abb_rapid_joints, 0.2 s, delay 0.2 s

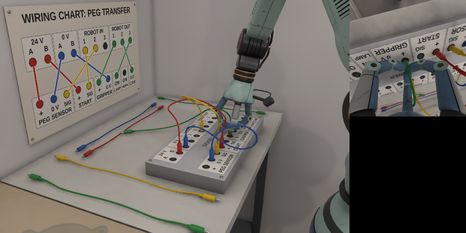R joints 48 18 123 34 37 -117, 293 -257 61, 17 14 -97, 72 65 23, 8, tips 0 -13 132, 10 5 131, -10 5 131. Torso joints 255. Base. Camera 139 612 436, 33 -87 -36, -94 -35 -1
MoveAbsJ [47.6,17.8,123.2,33.7,37.2,-117.0], vmax, fine, tool0;
g_MoveTo 8.0;
Set_thumb [0.0,-13.3,132.1];
Set_index [10.1,5.4,131.2];
Set_middle [-10.0,5.3,131.1];
Set_torso [255.0];
Set_base [0.0,0.0,0.0];

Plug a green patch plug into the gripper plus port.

MoveAbsJ [47.6,18.4,123.2,34.2,36.8,-117.6], vmax, fine, tool0;
g_MoveTo 0.0;
Set_thumb [0.0,1.1,123.2];
Set_index [-6.9,-3.7,118.2];
Set_middle [6.3,-3.7,117.9];
Set_base [0.1,0.0,0.0];
